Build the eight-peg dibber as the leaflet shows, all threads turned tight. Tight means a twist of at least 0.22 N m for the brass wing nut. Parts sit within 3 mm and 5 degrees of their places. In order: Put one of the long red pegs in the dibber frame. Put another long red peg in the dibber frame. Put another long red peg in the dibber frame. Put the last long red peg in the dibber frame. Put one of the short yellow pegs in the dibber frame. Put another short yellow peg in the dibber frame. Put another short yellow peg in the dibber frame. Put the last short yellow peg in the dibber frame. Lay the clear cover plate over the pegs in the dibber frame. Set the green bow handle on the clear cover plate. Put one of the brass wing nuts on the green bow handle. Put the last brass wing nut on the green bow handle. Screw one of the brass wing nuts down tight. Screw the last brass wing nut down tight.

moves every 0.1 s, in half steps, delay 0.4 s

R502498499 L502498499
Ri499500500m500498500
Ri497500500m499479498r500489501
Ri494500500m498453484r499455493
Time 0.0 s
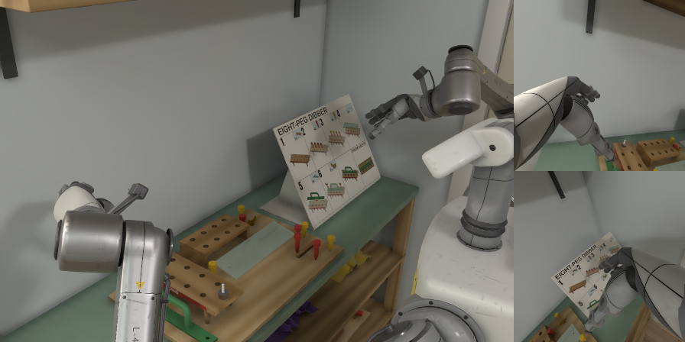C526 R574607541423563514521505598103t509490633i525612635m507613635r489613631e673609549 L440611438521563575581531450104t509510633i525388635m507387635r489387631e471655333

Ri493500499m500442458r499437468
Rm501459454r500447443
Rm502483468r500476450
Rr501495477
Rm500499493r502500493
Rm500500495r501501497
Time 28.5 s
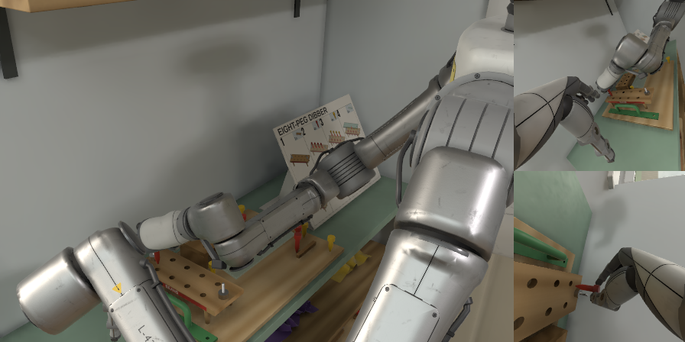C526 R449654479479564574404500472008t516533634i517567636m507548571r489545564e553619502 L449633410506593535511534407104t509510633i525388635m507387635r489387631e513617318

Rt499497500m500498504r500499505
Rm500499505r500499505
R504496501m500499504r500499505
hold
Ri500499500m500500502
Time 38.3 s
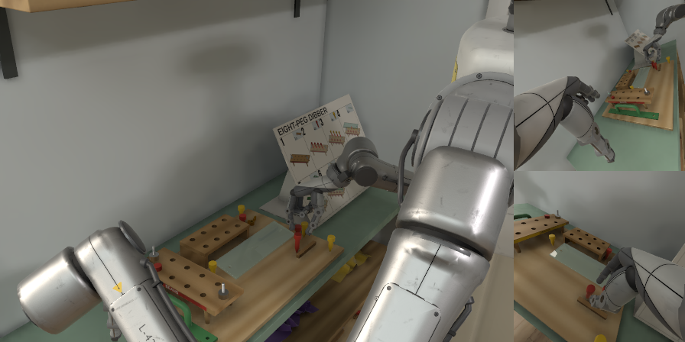C526 R531669518485595473413500549015t515529634i516573636m507547580r489544571e644640498 L449633410506593535511534407104t509510633i525388635m507387635r489387631e513617318

Rt501504500i500496500
R502500500t501504500i500497500
Rt500500499i499500500
R502498500t500504499i500496499m500500499r500500499
R502488500t500508497i501492497m500500497r500500497
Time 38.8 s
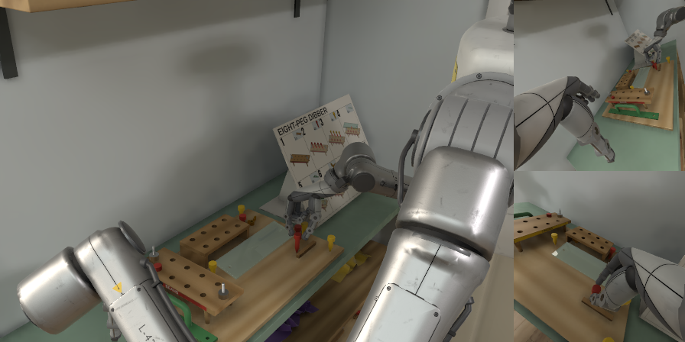C526 R530670517485595473413500548007t516533634i517567635m507547580r489544571e644640497 L449633410506593535511534407104t509510633i525388635m507387635r489387631e513617318

R499476498t501511497i502489496m500500496
R482468488500498500500t500510497r500500497
R462464477t500510497i501491497m500500497r500500497
R439470465500496500500t500510497m500500497r500500497
R423480453500494500500t500510497m500500497r500500497
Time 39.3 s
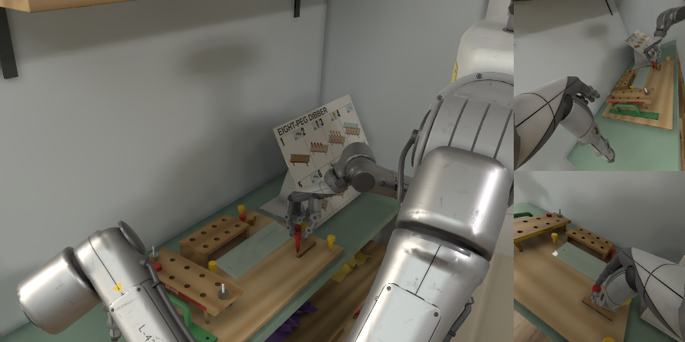C526 R530669517485595473413500549005t516535634i517565635m507547578r489544569e643640498 L449633410506593535511534407104t509510633i525388635m507387635r489387631e513617318

R414484448500494500500t500510498m500500497r500501497
R412484448500494500500t500510498m500500497r500501497
R414484446500494500500t500510497m500500497r500501497
R416482447501494502500t500510497m500500497e414492516
R416482449500494502500t500510497m500500497r500501498e417486529
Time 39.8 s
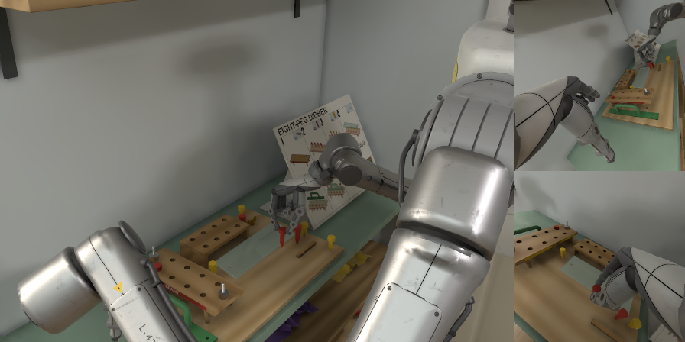C526 R515662508486595472411500545005t516535634i517565635m507547574r489544565e624644498 L449633410506593535511534407104t509510633i525388635m507387635r489387631e513617318

R415484451500494502500t500510497m500501498e413480535
R414484448500494502500t500510497m500501498r500502499e411474538
R414484448t500510497m500501499e409468536
R414484448500496502500t500510497e408460533
R416484449500494502500t500510497e406454531
